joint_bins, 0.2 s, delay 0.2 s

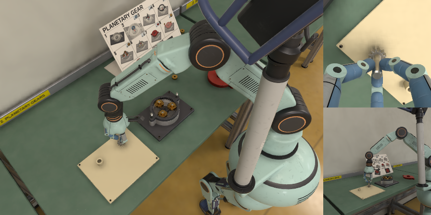R joints -56 39 88 -9 48 -61, 301 468 69, 1 0 -100, -53 85 0, 9, tips 0 -12 146, 11 6 146, -11 6 146. Torso joints 280. Base. Camera -216 601 969, 49 -31 -81, -54 -84 -1

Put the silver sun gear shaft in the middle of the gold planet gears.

128 120 129 128 135 133 0 128 128 128 128 128 128 128 128 128 128 128 128 128
